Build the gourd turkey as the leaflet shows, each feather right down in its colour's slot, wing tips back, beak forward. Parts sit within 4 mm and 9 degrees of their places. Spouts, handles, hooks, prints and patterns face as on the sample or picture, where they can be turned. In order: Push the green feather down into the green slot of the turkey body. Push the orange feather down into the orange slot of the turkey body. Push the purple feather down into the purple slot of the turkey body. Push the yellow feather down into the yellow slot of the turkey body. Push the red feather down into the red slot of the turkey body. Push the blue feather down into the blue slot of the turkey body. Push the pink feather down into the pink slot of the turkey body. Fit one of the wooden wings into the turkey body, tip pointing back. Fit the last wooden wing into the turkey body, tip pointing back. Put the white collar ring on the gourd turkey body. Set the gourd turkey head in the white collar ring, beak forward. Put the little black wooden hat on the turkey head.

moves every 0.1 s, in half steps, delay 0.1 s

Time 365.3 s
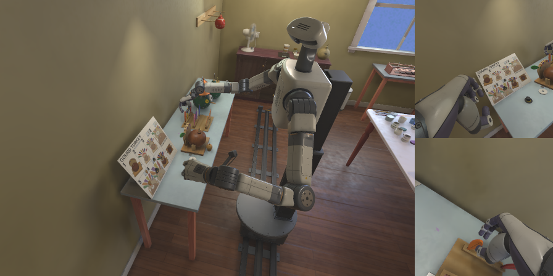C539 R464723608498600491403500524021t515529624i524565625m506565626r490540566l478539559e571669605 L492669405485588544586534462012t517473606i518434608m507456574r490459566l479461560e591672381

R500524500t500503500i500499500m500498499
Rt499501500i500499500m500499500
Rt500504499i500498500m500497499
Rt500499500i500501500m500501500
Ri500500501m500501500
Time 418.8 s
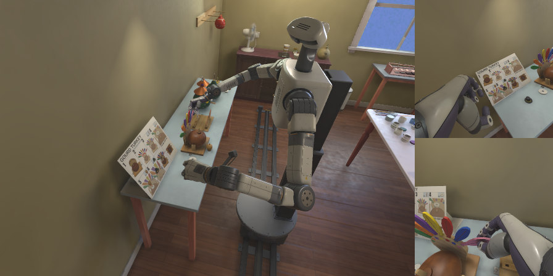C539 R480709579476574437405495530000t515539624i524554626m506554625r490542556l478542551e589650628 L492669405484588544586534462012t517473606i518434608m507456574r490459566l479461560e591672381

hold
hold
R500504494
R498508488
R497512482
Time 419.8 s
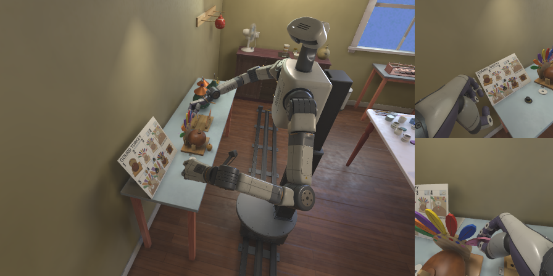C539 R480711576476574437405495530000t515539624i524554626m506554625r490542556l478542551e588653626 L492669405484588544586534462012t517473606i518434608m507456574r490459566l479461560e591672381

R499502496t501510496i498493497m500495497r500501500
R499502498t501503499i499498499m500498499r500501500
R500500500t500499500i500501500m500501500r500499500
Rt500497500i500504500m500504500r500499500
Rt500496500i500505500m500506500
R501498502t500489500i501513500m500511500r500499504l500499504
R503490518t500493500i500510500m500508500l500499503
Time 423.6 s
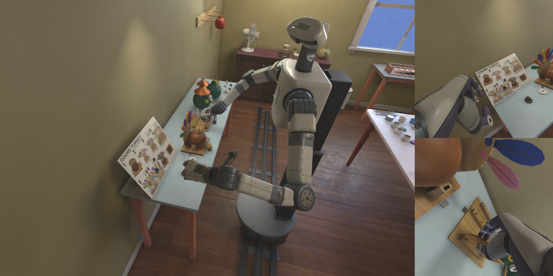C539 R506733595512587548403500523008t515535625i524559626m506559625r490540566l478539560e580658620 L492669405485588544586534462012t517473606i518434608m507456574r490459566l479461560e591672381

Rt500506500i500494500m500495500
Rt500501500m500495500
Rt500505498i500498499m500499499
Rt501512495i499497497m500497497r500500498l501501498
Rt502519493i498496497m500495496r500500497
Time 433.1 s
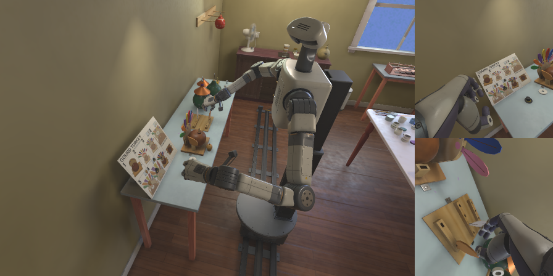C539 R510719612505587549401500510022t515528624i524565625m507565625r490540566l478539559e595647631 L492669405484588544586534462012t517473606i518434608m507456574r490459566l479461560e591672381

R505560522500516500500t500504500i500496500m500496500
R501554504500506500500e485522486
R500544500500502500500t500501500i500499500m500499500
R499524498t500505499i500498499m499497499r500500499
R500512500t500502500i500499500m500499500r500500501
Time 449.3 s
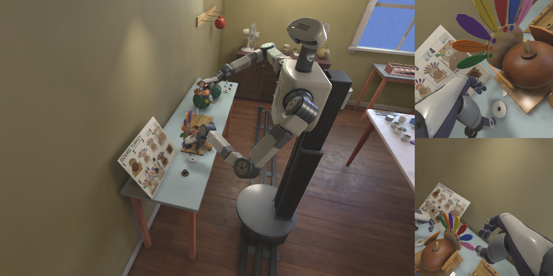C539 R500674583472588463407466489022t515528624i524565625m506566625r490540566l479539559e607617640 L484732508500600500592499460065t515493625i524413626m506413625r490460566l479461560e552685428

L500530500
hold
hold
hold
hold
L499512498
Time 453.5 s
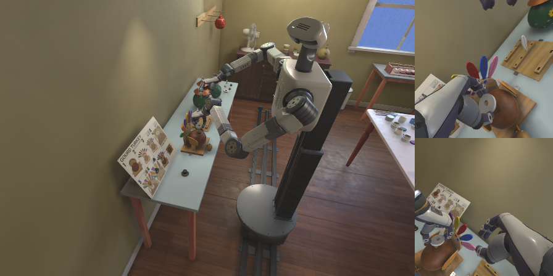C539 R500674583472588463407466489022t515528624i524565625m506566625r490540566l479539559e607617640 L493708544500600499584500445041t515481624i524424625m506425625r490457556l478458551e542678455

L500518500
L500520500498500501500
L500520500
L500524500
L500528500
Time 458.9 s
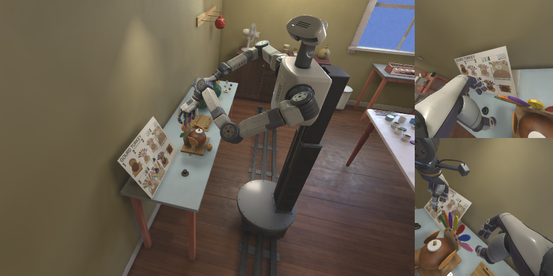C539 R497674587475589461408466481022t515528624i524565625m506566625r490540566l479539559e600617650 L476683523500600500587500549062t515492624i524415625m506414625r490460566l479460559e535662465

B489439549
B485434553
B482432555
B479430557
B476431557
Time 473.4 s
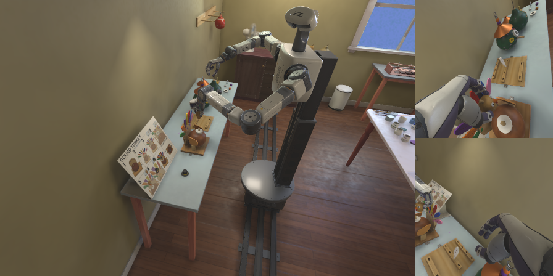C539 R511664646475588461408466482022t515528624i524565625m506566625r490540566l479539559e615615711 L492691552500600500547500412034t515478624i524430625m506430625r490458556l478458551e556649470

L502522474500544500500
L502520474500544500500
L503520476500544500500
L504522478500544500500
L502526480500542500500e490500516
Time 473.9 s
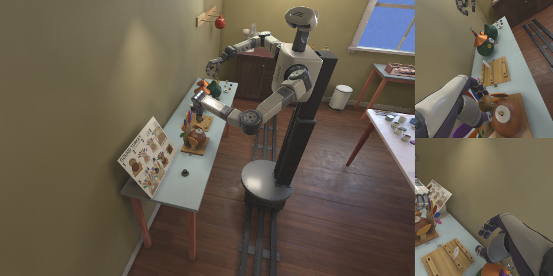C539 R511664646475588461408466482022t515528624i524565625m506566625r490540566l479539559e615615711 L493695547500600500517500401034t515478624i524430625m506429625r490457556l478458551e556650471

L502528487500532500500
L500528494500520500500
L500520500
hold
L502500499498500501500
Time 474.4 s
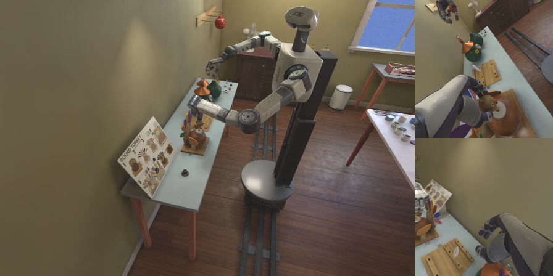C539 R511664646475588461408466482022t515528624i524565625m506566625r490540566l479539559e615615711 L493701544500600501493501400034t514478624i524430625m506429625r489457556l478458551e555651474

hold
hold
L499506496502498499500
L498510492503496501500
L498512492
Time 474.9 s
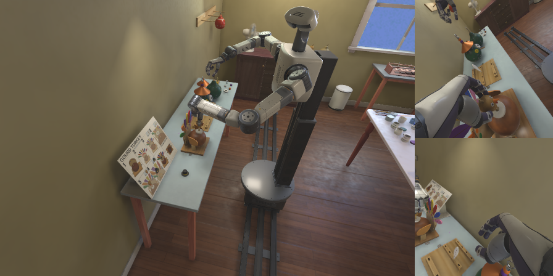C539 R511664646475588461408466482022t515528624i524565625m506566625r490540566l479539559e615615711 L494701544500600500494500400034t514478624i524430625m506429625r489457556l478458551e555651474

L499510496
L500508500
L501510502
L500512500
L500514500
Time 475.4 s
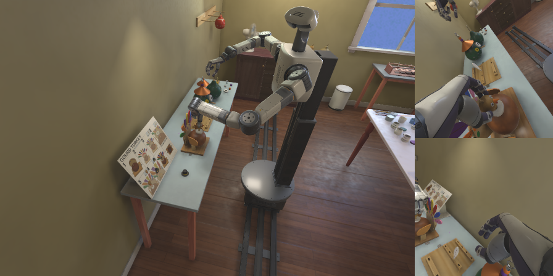C539 R511664646475588461408466482022t515528624i524565625m506566625r490540566l479539559e615615711 L493704543499600501495501400034t514478624i524430625m506429625r489457556l478458551e556652473

L500514500
L500514500
hold
hold
L499504498t502489498m500506498
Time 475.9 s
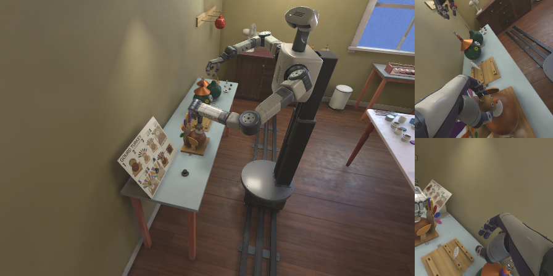C539 R511664646475588461408466482022t515528624i524565625m506566625r490540566l479539559e615615711 L493707543499600501495501400034t514478624i524430625m506429625r489457556l478458551e556653474

hold
hold
L500510500t502482496i498509498m500509498r500500501
L499518498t502477494i498512497m500511497
L499524498t502476493m500512496r500499500
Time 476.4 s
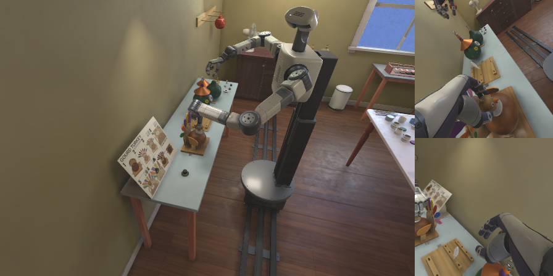C539 R511664646475588461408466482022t515528624i524565625m506566625r490540566l479539559e615615711 L493707543499600501495501400033t515478624i524430625m506430625r490457556l478458551e556654474

L499522498t502476493i499514496m500513496
L499516498
hold
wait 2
L501510497t501487498i499506499m500506499
L499506498t500499500i500500501m500500501
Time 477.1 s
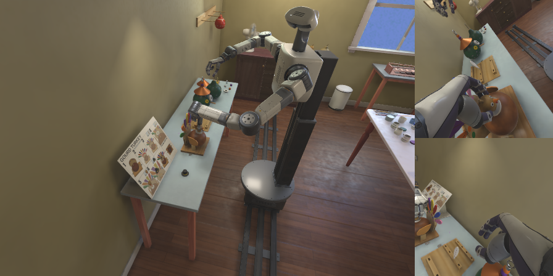C539 R512664646475588461408466482022t515528624i524565625m506566625r490540566l479539559e615615711 L493710543499600501495501400033t515478624i524430625m507430625r490457556l478458551e557655475

L499504498t500502500i500498500m500498500
L499502498t500504500i500496500m500496500
Lt500510500i500490499m500489499r500501502l500501501
L500500500t500510500i499489500m500489500r500502505l500502504
Lt500506500i499493500r500501504l500501503
L499494503t500497500i500502500m500502500r500503504l501501505
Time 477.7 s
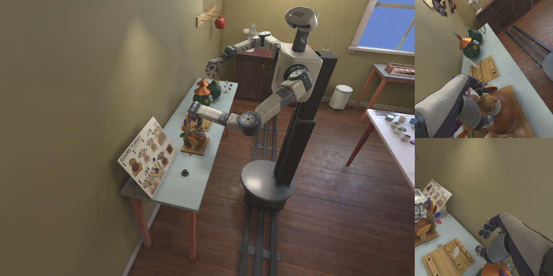C539 R511664646475588461408466482022t515528624i524565625m506566625r490540566l479539559e615616711 L493710543500600501495501400054t515488624i524419625m507418625r490458559l478460554e557655475

L498478501m500505500r500502504l501501504
L500460500i500504500l501501504
L500442500
L501432496499498503500r500500502e497468478
L494434475497488511500l500500501
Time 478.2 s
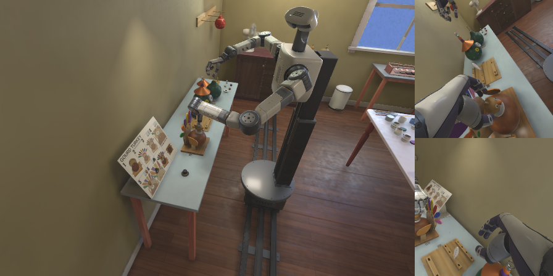C539 R511664646475588461408466482022t515528624i524565625m506566625r490540566l479539559e615615711 L493704543499600501495501400047t515484624i524423625m507422625r490460564l479461559e556653474

L488448449496480520500
L482490422495476525500r500499501
L477528407495476525500
L473560399494478523500
L471568400494478523500
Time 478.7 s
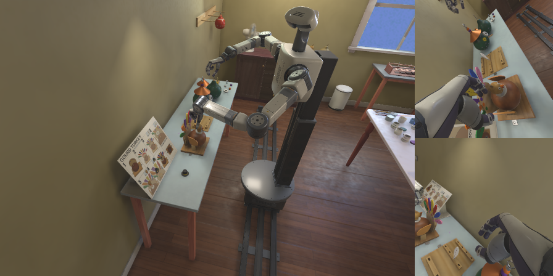C539 R511664646475588461408466482022t515528624i524565625m506566625r490540566l479539559e615616711 L490696530485599496510498400046t515484624i524423625m507422625r490460566l478461560e563648462

L472570402494478523500
L473572399494478523500
L474568401494480523500e538510476
L474570401494478523500e534510481
L474570401494478523500
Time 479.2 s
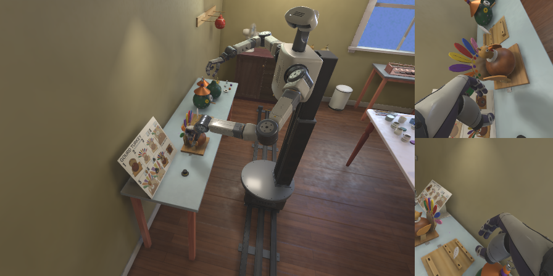C539 R511664646475588461408466482022t515528624i524565625m506566625r490540566l479539559e615615711 L482714504467594487529497404046t515484624i524423625m507422625r490460566l478461560e574652454

L475570405494478523500
L474566408494480521500
L477564417496482520500
L482554441496486516500
L491544465497492509500
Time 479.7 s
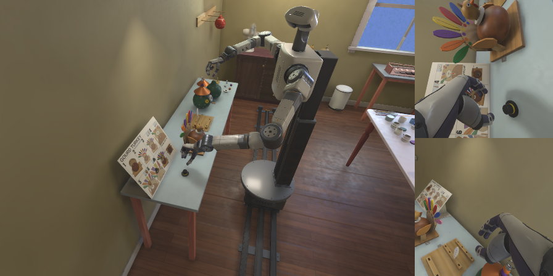C539 R511664646475588461408466482022t515528624i524565625m506566625r490540566l479539559e615615711 L476728484456587478544499410046t515484624i524423625m507422625r490460566l478461560e579656453

L495524485497496505500
hold
hold
hold
L500514500
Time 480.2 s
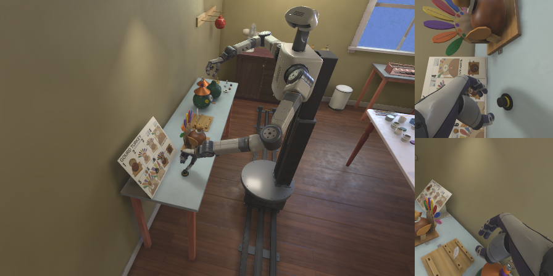C539 R511664646475588461408466482022t515528624i524565625m506566625r490540566l479539559e615615711 L475734479453585475548500412046t515484624i524423625m507422625r490460566l478461560e580660455

L500528500
L503546501
L502552499t500495500i500505500m500505500
L502552499t501496500i500502500m500502500
L500540500t500496500i500504500m500505500
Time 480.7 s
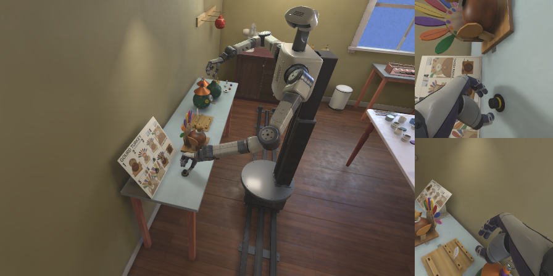C539 R511664646475588461408466482022t515528624i524565625m506566625r490540566l479539559e615615711 L475741479453585475547500412045t515483624i524424625m507423626r490460566l478461560e580664459

L498522501500500500500t500497500
Lt500493499i500504500m500504499r500500498l501500498
Lt500498500i500501500m500501500r500501500l501500500
Lt500501500r500500501
Lr500500501l500500501
Lt500496500i500505500m500505500
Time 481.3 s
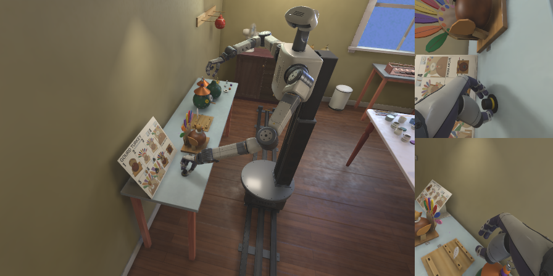C539 R511664646475588461408466482022t515528624i524565625m506566625r490540566l479539559e615615711 L475746479453585475547500412034t515477624i524428625m507428625r490460566l479461559e579667462

Lt500495500i500505500
Li500505500m500505500
Lt500496500i500505500m500505500
Lt500496500i500505500m500505500
Lt500496500i500505500m500505500
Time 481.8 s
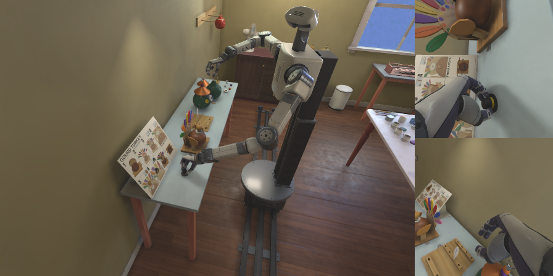C539 R511664646475588461408466482022t515528624i524565625m506566625r490540566l479539559e615615711 L475746479453585475547500412024t515473624i524434625m507434625r490460566l479461560e579667462

Lt500499500i500501500m500501500
Lt501494498i500502499m499502498r500500499l500500499
Lt501489497i499503499m499504498r500500497l501500497
Lt501488496i499505498m500505497
L500492500t501489497m500505498r500500497
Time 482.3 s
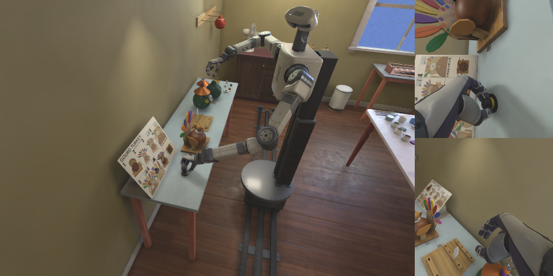C539 R511664646475588461408466482022t515528624i524565625m506566625r490540566l479539559e615615711 L475746479453585475547500412020t515471624i524436625m506436625r490460564l479461558e579667462

L500478500i499506498m500506498r500500497l501499497
L502458508e503468468
L507440523500502500500r500500497
L514428546500504500500r500500497l500500498
L522424571502506499500
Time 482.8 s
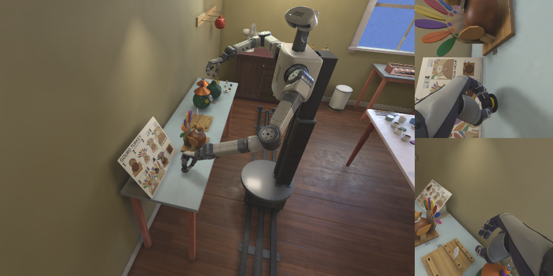C539 R511664646475588461408466482022t515528624i524565625m506566625r490540566l479539559e615615711 L476738481453585475547500412019t515471624i524436625m506437625r490460560l479460554e580662457

L527422588502506499500r500499497l500500498
L529422594502506499500
L529422594500506500500
L528422592500506500500r499499499l500499499
L527422594500506500500
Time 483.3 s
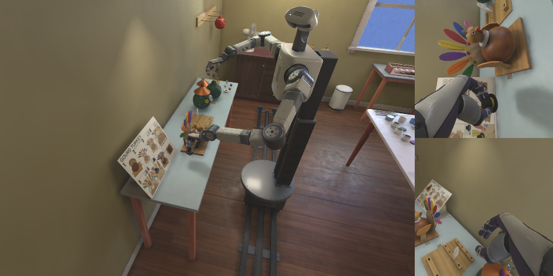C539 R511664646475588461408466482022t515528624i524565625m506566625r490540566l479539559e615615711 L482720502452585477542500409019t515471624i524436625m506437625r490459557l479460552e581655451

L527422594500508500500
L526424592500508500500r500498499l500499499
L528424592500508500500
L526422592502506499500
L527422594502506499500
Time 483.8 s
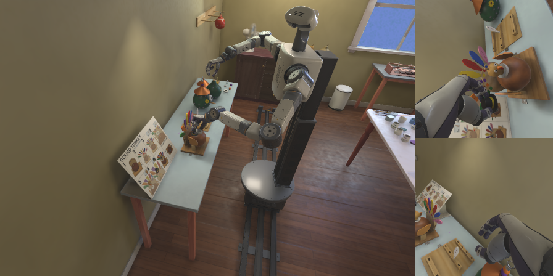C539 R511664646475588461408466482022t515528624i524565625m506566625r490540566l479539559e615615711 L488701524450584480537500407019t515471624i524436625m506437625r490457556l478458551e578656453

L526436592499506498500
L527464586499508498500
L521494569500508500500
L512522538
L504528511
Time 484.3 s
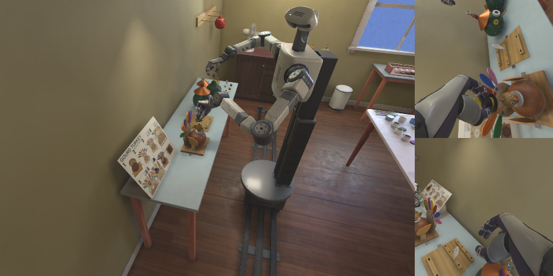C539 R511664646475588461408466482022t515528624i524565625m506566625r490540566l479539559e615615711 L494691544449585483532500405019t515471624i524436625m506437625r490457556l478458551e571658461

L502522499
hold
hold
hold
L497504499496500495500
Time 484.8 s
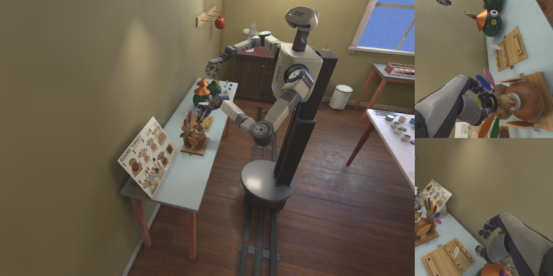C539 R511664646475588461408466482022t515528624i524565625m506566625r490540566l479539559e615615711 L494695544449585483531500405019t515471624i524436625m506437625r490457556l478458551e571660462

L497508499495500491500
L497512499t500489498
L500516500499500496500
L499518498
L500518500
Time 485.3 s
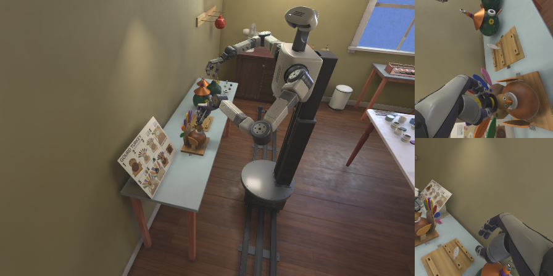C539 R511664646475588461408466482022t515528624i524565625m506566625r490540566l479539559e615615711 L494697544453586481531497405019t515471624i524436625m506437625r490457556l478458551e570660463

L500520500
L500520500
L500514500
hold
hold
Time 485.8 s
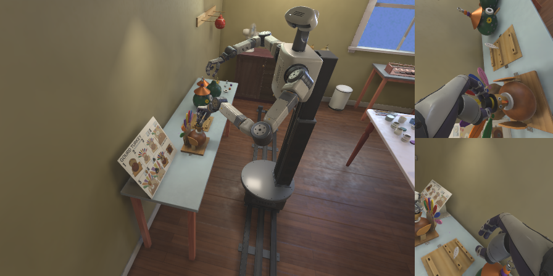C539 R511664646475588461408466482022t515528624i524565625m506566625r490540566l479539559e615615711 L494701544453586482531497405019t514471625i524437625m506437625r490457556l478458551e571661464

Lt500492498i499504499m500504499
Lt500497500i500501500m500501500
Lt500501500i500499500m500499500
Lt500503500i500497500m500497500
Lt500505500i500495500m500495500
Lt501511500i500488500m500488500r500502504l500501504
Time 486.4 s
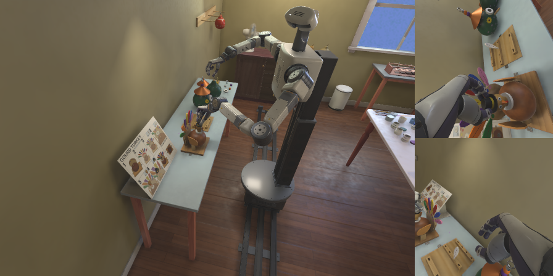C539 R511664646475588461408466482022t515528624i524565625m506566625r490540566l479539559e615615711 L494701544453586481531497405024t514473625i524434625m506435625r490457556l478458551e571661464

Lt501509500i500491500m500491500r500501504l500501503
Lt501505500r500502507l501502506
Ll500500503
Lr500500504l500500503
L500498500r500500502l500500502
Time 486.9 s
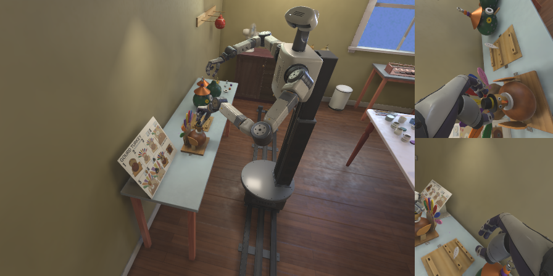C539 R511664646475588461408466482022t515528624i524565625m506566625r490540566l479539559e615615711 L494701544453586481531497405042t515482625i524425625m506425625r490459563l478460556e571661464

L500482500r500500502
L499464498
L499446496507494496500r500500502l501500501
L501440491516486491500t500505499i500495500m500494500
L502442480526480488500t500512499i500488500m500487500
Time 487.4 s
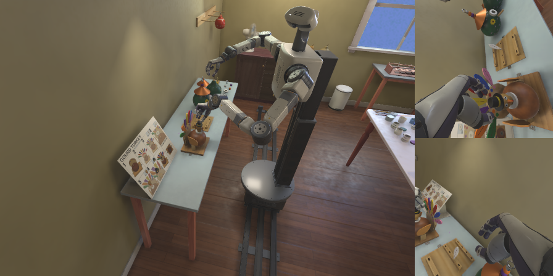C539 R511664646475588461408466482022t515528624i524565625m506566625r490540566l479539559e615615711 L494696544454587482532498405042t515482625i524425625m506425625r490459565l478460558e570660463

L505452467529476487500t500512500l500501501
L508464458531474486500t500508500m500493500
L509470453531474486500
L510474451530476489500i500499500
L509476449530476489500
